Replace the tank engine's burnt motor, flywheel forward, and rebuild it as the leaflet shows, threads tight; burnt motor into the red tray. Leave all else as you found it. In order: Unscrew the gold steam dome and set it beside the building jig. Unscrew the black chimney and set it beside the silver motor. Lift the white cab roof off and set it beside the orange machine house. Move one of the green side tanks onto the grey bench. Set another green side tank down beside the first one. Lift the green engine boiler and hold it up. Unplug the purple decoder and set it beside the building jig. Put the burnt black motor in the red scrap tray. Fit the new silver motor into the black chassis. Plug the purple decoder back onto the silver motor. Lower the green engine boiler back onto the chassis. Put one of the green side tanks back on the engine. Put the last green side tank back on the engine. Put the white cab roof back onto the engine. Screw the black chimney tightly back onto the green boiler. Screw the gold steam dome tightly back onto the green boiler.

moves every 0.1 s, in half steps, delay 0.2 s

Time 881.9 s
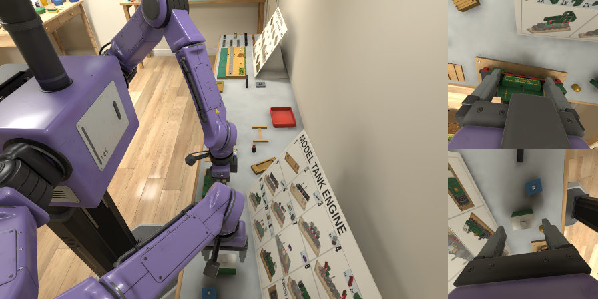C543 R495656318500600500400500505076e441580258 L494661376500600500494500400094e463541420

L500500500500500500490
L499490502500500500490
L499476502500500500490
L499450502
L499424502499502502500e480466539
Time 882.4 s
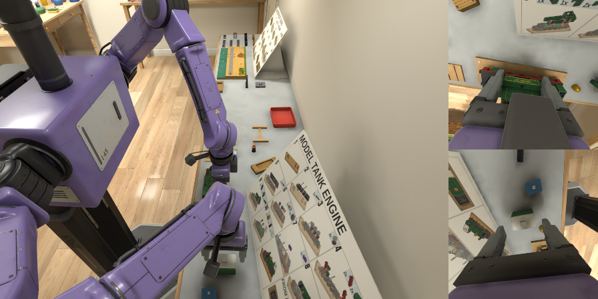C543 R495656318500600500400500505076e441580258 L494661376500600500494500400079e463540420

L502408513e474460554
L509408533e474460566
L516428564e476466574
L523458596e486476582
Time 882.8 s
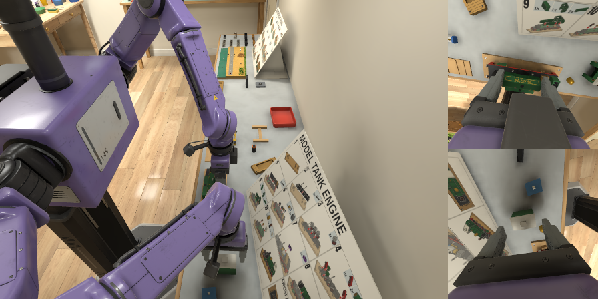C543 R495656318500600500400500505076e441580258 L494650376500600500493500400079e460536426

L528484620e492486587
L531502631e494496587
L532508633e494502584
L532510633e494506584
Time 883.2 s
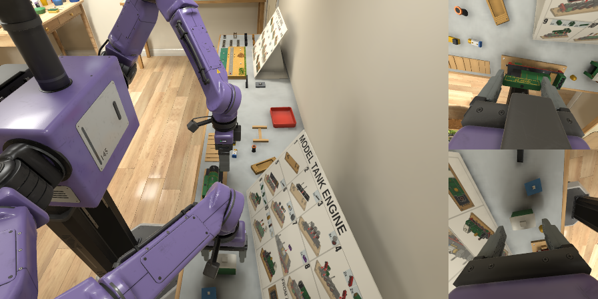C543 R495656318500600500400500505076e441580258 L497641390500600499493499400079e457531439

L530510632e492508583
L530510632e490512582
L532510633e488516578
L533510632e486520577
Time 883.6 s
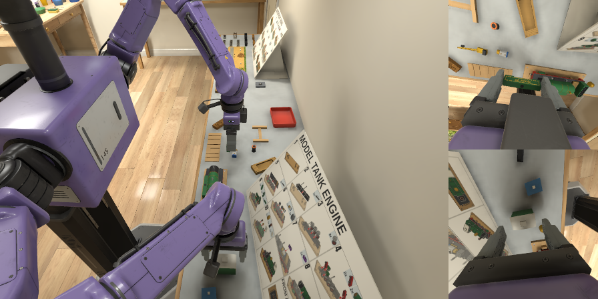C543 R495656318500600500400500505076e441580258 L503642412499600499493499400079e456531454

L533510632503498499500e485524574
L532510633
L532510633
L532510633
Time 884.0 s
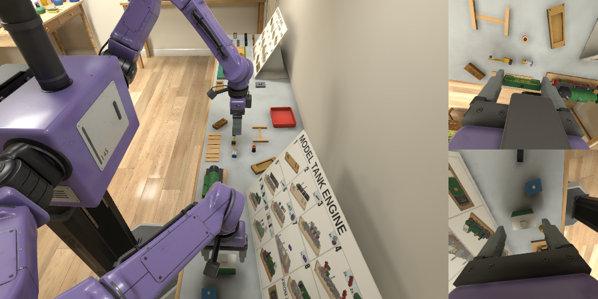C543 R495656318500600500400500505076e441580258 L509644435499600499493499400079e453535468

L534510634
L534508634e487538559
L532510633e488542558
L532510633
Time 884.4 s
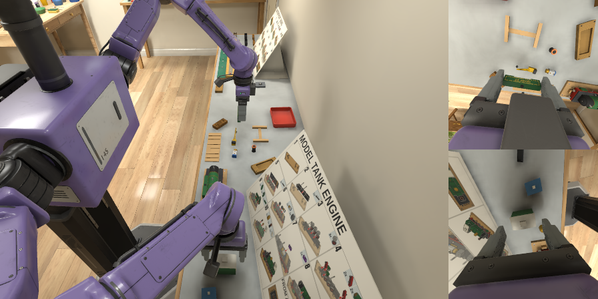C543 R495656318500600500400500505076e441580258 L514645457499600500494500400079e451540479

L532518629
L530530621
L525552597
L516578564e525558521
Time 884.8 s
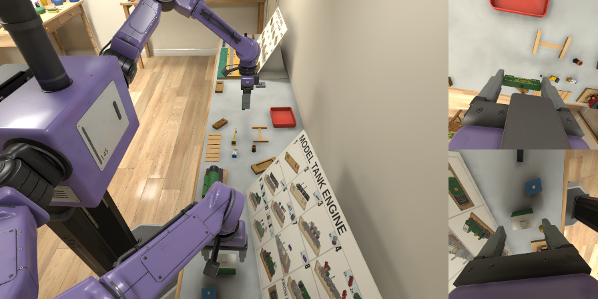C543 R495656318500600500400500505076e441580258 L520647480499600500494500400079e450547488

L509594533
L502600513
L501588503
L500570500
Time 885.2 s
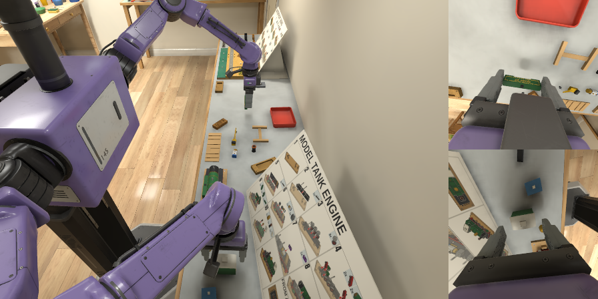C543 R495656318500600500400500505076e441580258 L523659493499600500494500400079e454557492

L502546497
hold
hold
hold
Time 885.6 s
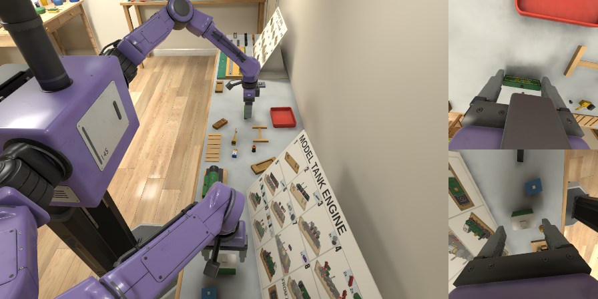C543 R495656318500600500400500505076e441580258 L523672493499600500494500400079e458563492

hold
hold
L500502500500500500515
hold
hold
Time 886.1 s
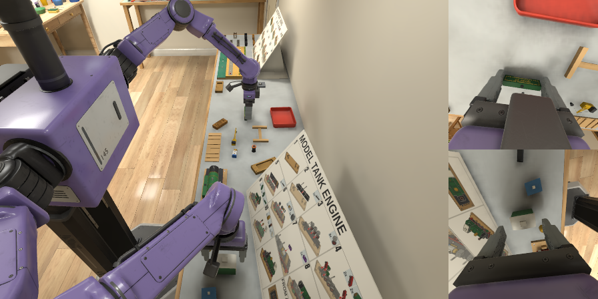C543 R495656318500600500400500505076e441580258 L523673493500600500494500400079e459564491

hold
L500486500
L500462500
L500434500
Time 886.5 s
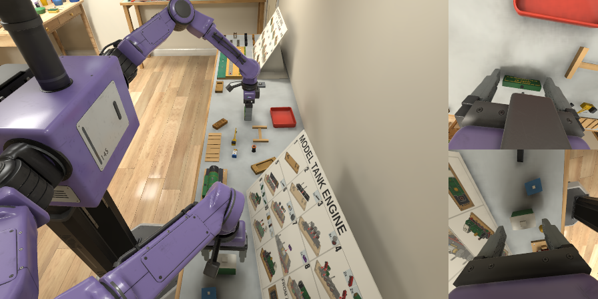C543 R495656318500600500400500505076e441580258 L523673493500600500494500400094e459564491

L499410497e464458507
L492402482
L482410455
L469430418
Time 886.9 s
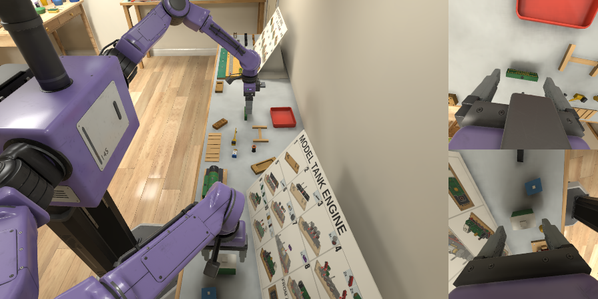C543 R495656318499600500400499505076e441580258 L523662493500600500494500400094e455559492

L455454385
L445474363e487438458
L441484353e493444452
L438488350e498448446
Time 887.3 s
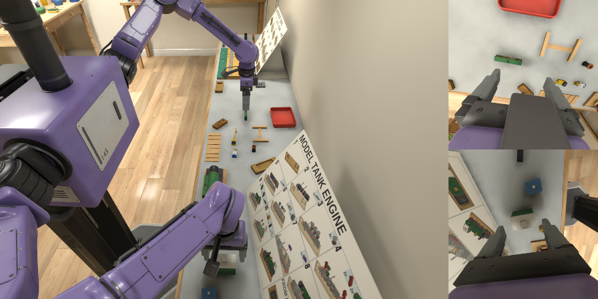C543 R495656318499600500400499505076e441580258 L518650479500600501494501400094e450549489

L440488351
L439490348
L439490348
L439490348e511462421
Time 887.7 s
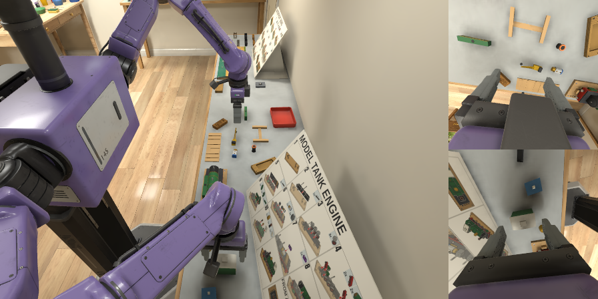C543 R495656318500600500400499505076e441580258 L508648454500600501494501400094e449539480

L439490348e510468418
L439490348e509474415
L438492350
L439490348
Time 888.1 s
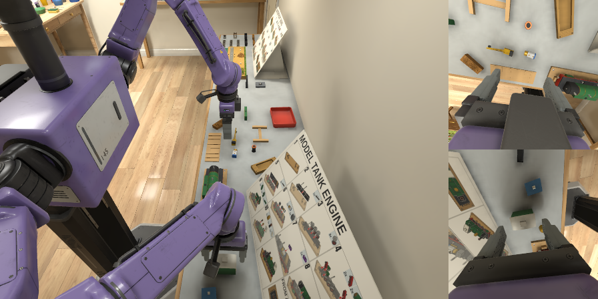C543 R495656318500600500400500505076e441580258 L498646429500600501494501400094e451532466

L439490348
L438492347
L438494347e503498403
L442508359
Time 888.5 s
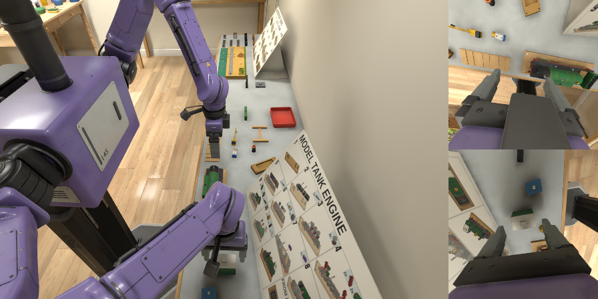C543 R495656318500600500400500505076e441580258 L488644404500600501494501400094e451528448

L451532380
L466558414
L479578451
L491580479
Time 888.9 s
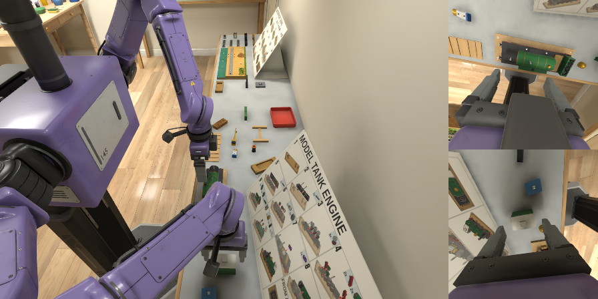C543 R495656318500600500400500505076e441580258 L479647381500600501494501400094e451528431

L496568495
L498548499
hold
hold
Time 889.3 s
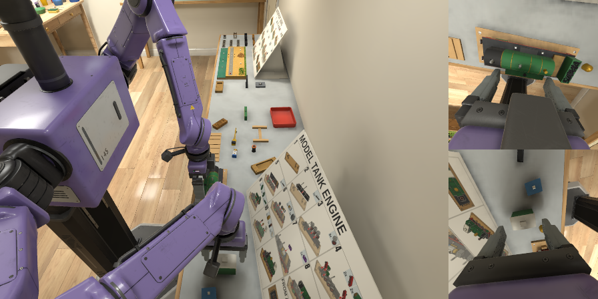C543 R495656318500600500400500505076e441580258 L477659377500600501494501400094e456534420

hold
hold
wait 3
R500500500500500500472 L500500500500500500460
L500500500500500500460
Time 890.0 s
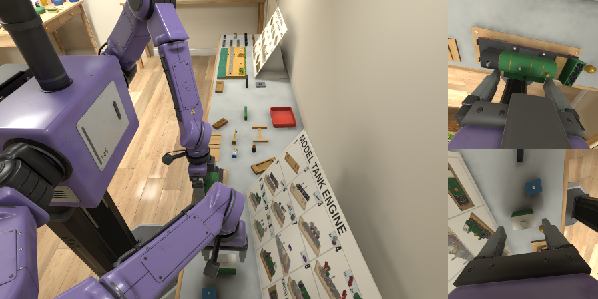C543 R495656318500600500400500505076e441580258 L477661377500600500494500400094e457536418

L500500500500500500460
L500500500500500500490
R498496512 L500492500500500500490
R495492534 L498476499500500500490
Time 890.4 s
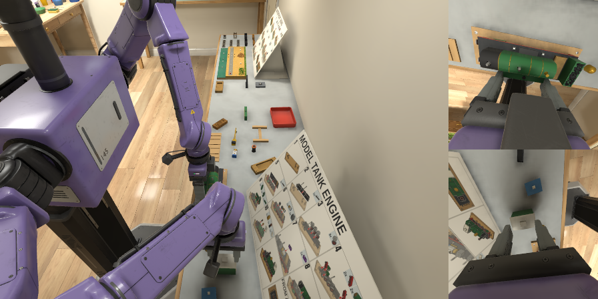C543 R495656318500600500400500506048e441580258 L477661377500600500494500400079e457536418

R490484566 L499450497
R485478599 L500424500
R481474618e565472560 L502410513e471460567
R479474622e565474567 L509410537
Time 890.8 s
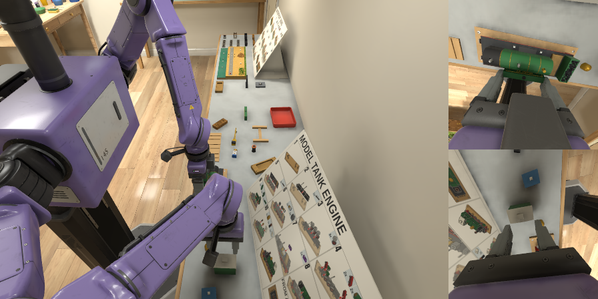C543 R494655325500600500400500505048e444578260 L477656377500600500494500400079e455534420

R479474617e560476569 L518430565
R481474614e557476574 L528458596
R482476612 L532484617
R485476611 L536500631
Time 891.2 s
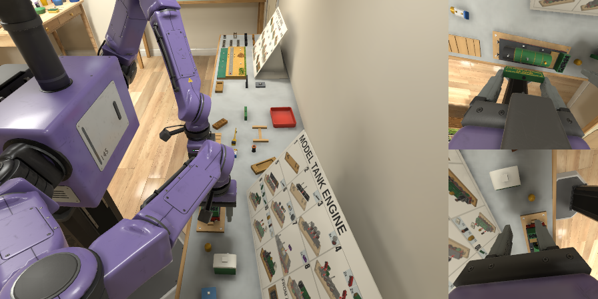C543 R490650347500600500400500506048e458572274 L480641386500600500494500400079e450526436

R482480612e544478588 L535508633500500500500
R482480612e540480592 L537510634
R482496605e536492587 L536512631
R484522592e533508583 L538510632
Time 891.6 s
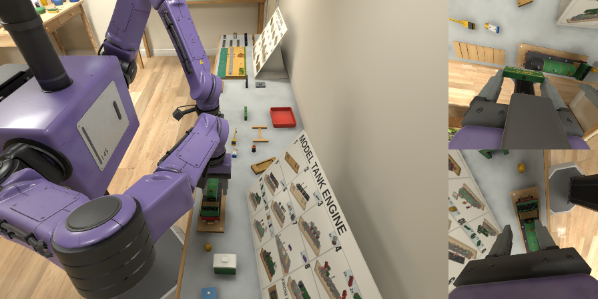C543 R488646364499600500400499506048e464569285 L486642405500600499494499400079e449526448

R489552567e529530562 L538510632
R494574538e523542541 L537510634
R497576514e516544521 L538512632
R499564502e509536508 L538510632
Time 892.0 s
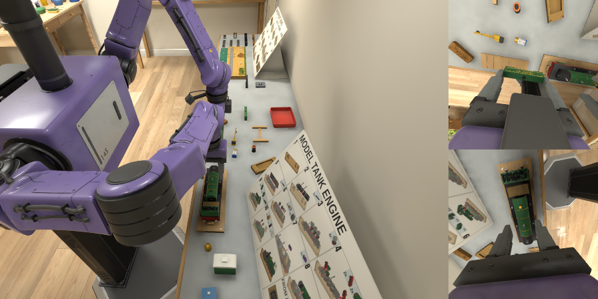C543 R486651379499600500400499506048e470569300 L492643427500600499494499400079e447528464

R499544497e505526503 L538510632
L537510634
L538510635
R500502500 L538510635e485540558
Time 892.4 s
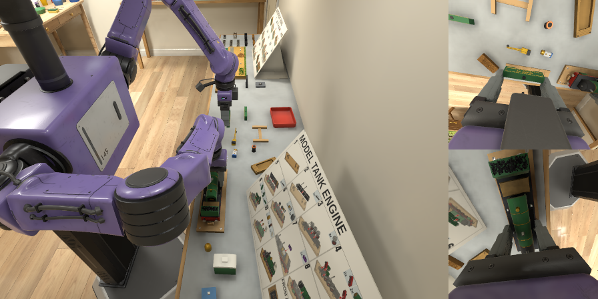C543 R486661380499600500400499505048e472575303 L498645449500600499494499400079e443533477

L538510635e488542558
L538512635e491546552
L536520631e499548546
L534532625e508552539
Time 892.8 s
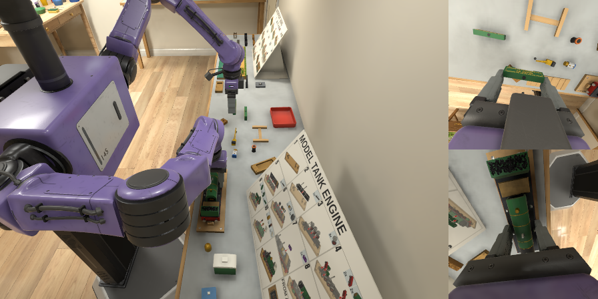C543 R486661380500600500400500505048e472576303 L505646472500600499494499400079e440540488

L528552601e519554531
L519578568e531556522
L510594535e538554515
L505600515
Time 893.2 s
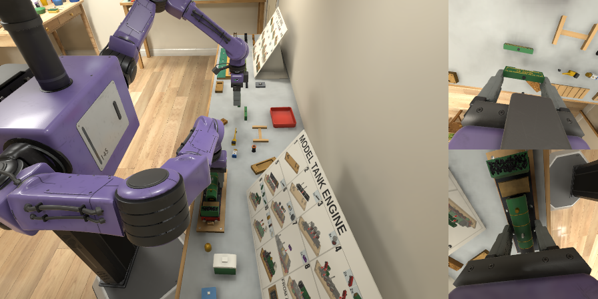C543 R486661380500600500400500505048e472576303 L510653491499600499494499400079e441549495

L501588505
L501570503
L499546502
L500524500
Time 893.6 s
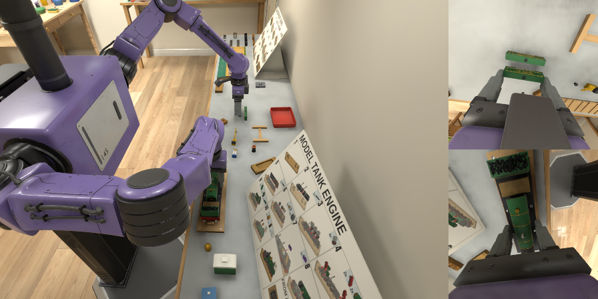C543 R486661380500600500400500506048e472576303 L511669494499600500494500400079e448558497

hold
hold
hold
L502500501500500500500
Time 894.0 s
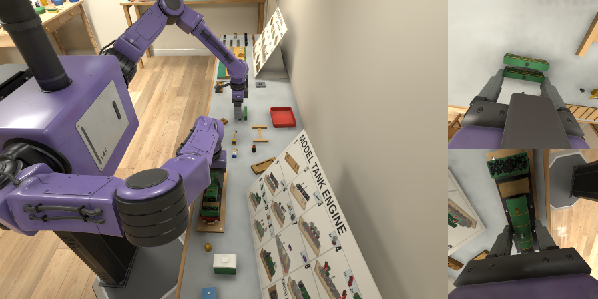C543 R485661380500600500400500505048e472576303 L511673494500600500494500400079e450560497

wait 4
R500500500500502500460 L500500500500500500515
R500500500500502500460
R500500500500500500460
R500500500500500500490
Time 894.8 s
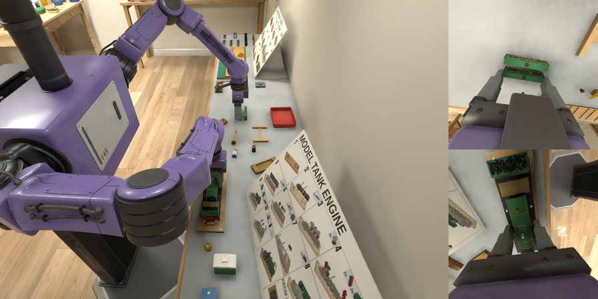C543 R486661380500600500400500506031e472576303 L511673494500600500494500400093e450560497

R501494498500500500490 L498494499
R501478498500500500490 L498472499
R500456500 L498446499
R498424499e489458491 L499416497
R497404494e483448486 L496402486500506500500
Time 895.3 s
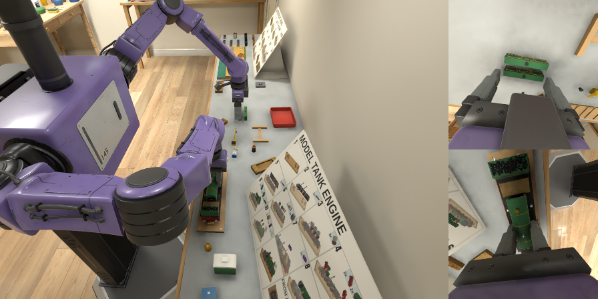C543 R486660380500600500400499506032e472575302 L511670494500600500494500400094e449559497

R497398477e477448468 L491408456499516502500
R495416451e470458448 L483428421499528502500
R496456415e463480419 L478456393499538502500
R495496384e456504396 L474478377500544500500e498472478
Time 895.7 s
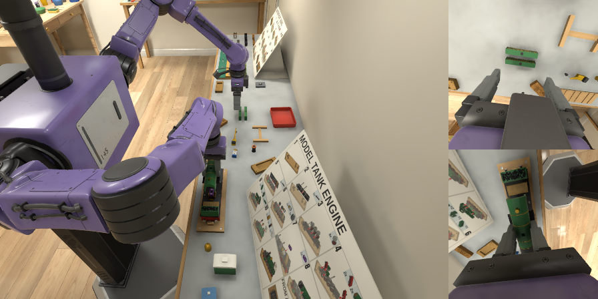C543 R485645378500600500400500506032e469567300 L510655490500600500489500401094e443551496

R494524365e448522385 L472490371500548500500e511478476
R491538362e439532385 L472494371500548500500e518482473
R490542363e430536389 L471496373500548500500e525482468
R490540372e427538401 L471498373500546500500e530486464
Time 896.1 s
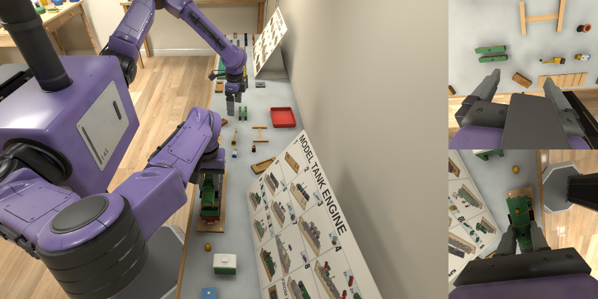C543 R485643359500600501400500506032e462566284 L506651470500600500464500407094e442546492

R492534392498500499500e433532423 L472498371499546502500
R494526421e448526445 L474498372497546501500
R496516454 L474498372497548501500
L473498374498548499500
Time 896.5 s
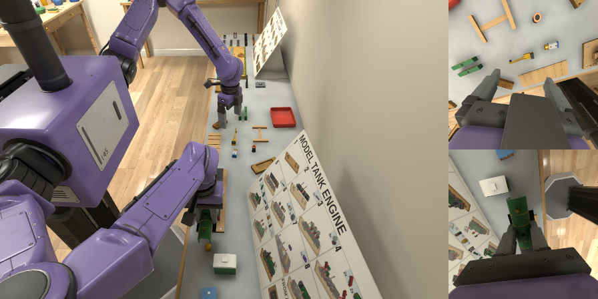C543 R483649339500600501400500506032e450572266 L501650448500600501440501420094e447542486

L473498374498548499500
L474498372498546499500e544496435
L473498370497546501500e545502433
L472496371499546502500e545504429
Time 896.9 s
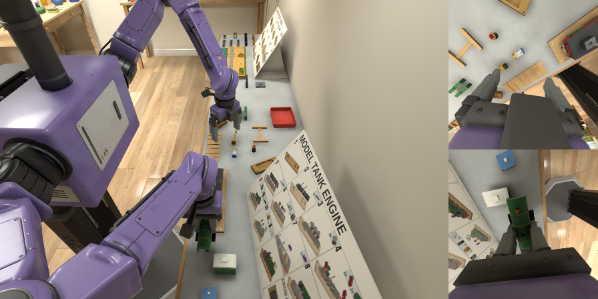C543 R483651335500600500400500506032e446574262 L496650424500600501418501443094e456540473

L472496371497546501500e544506424
L474496372497546501500e541508420
L475498371497548501500e539514416
L475500371498548499500e537518415
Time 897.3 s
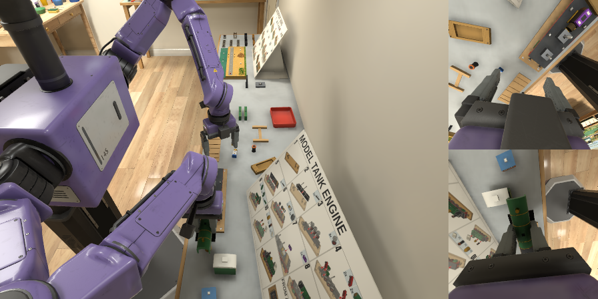C543 R483651335500600500400500506032e446574262 L492650405500600501407500464094e462540463

L473504370498548499500
L474512377498544499500
L479530396497536501500
L485548422497528501500
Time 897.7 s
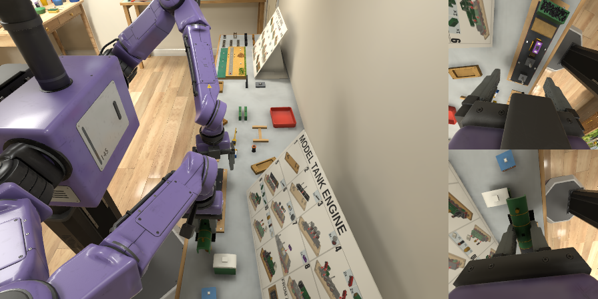C543 R483651335500600500400500506032e446574262 L487650383500600501400500491094e468542448

L494554455
L498546480
L503528495
hold
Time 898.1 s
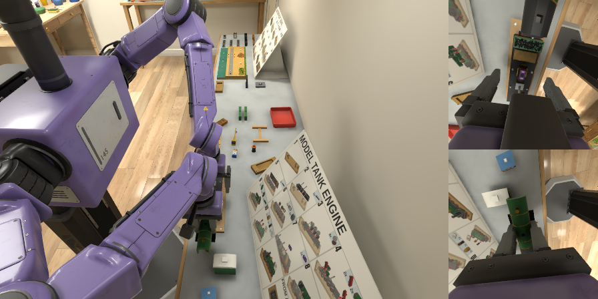C543 R483651335500600500400500506032e446574262 L485658371499600501400499507094e473548435

L502502501
hold
hold
hold
hold
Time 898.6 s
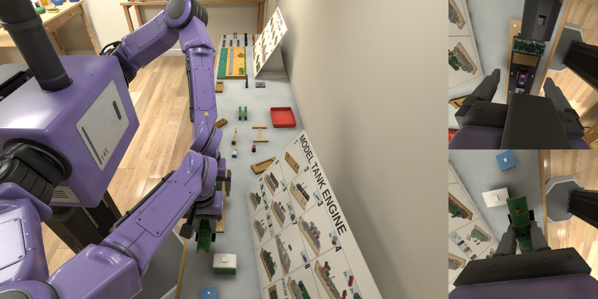C543 R483651335500600500400500506032e446574262 L485660370500600500400500507094e474550433

L500500500500500500460
L500500500500500500460
L500500500500500500460
L500500500500500500460
L500500500500500500460
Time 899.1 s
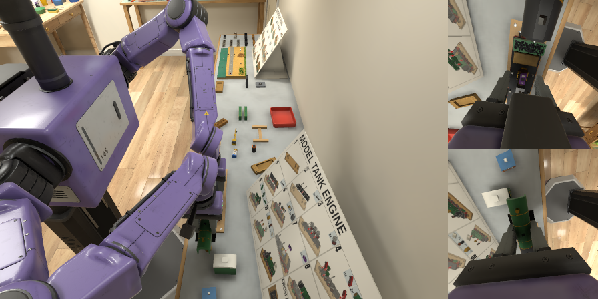C543 R483651335500600500400500506032e446574262 L485660370500600500400500507041e474550433

Le502504504
hold
hold
L500496500
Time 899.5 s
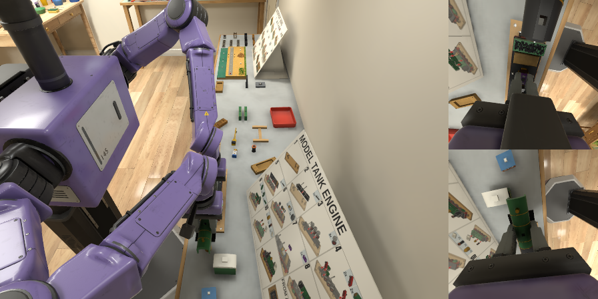C543 R483651335500600500400500506032e446574262 L485660370500600500400500507012e474550433

L500482500501500498500
L504466505
L511448520
L524444543
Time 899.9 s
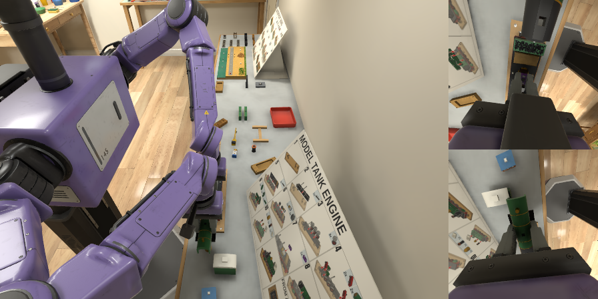C543 R483651335500600500400500506032e446574262 L485659370500600500400500507012e474550434

L538456570e491486580
L550474593
L560490605
L561500611502498501500
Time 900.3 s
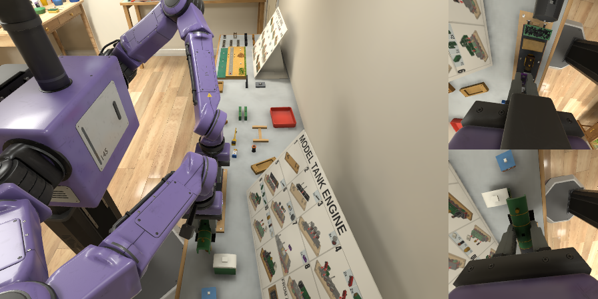C543 R483651335500600500400500506032e446574262 L490650378501600500400501507012e471546442

L562506609e493520586
L560516605
L553532597
L546552581
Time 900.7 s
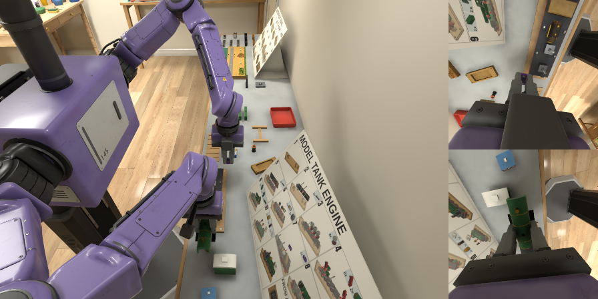C543 R483651335500600500400500506032e446574262 L500650396500600500400500506012e470548458

L529574551
L514590524e527546497
L505592507e531548486
L501586503e528546484
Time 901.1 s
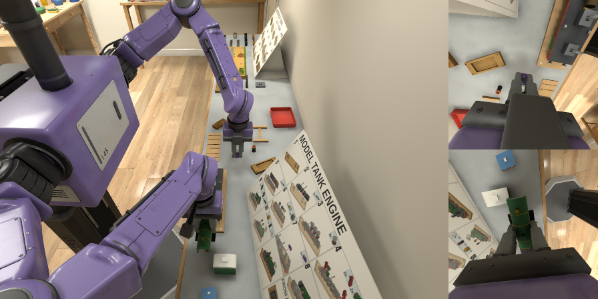C543 R483651335500600500400500506032e446574262 L507659409499600500400499506012e471554466

L500566500
L498548499
L498526499
hold
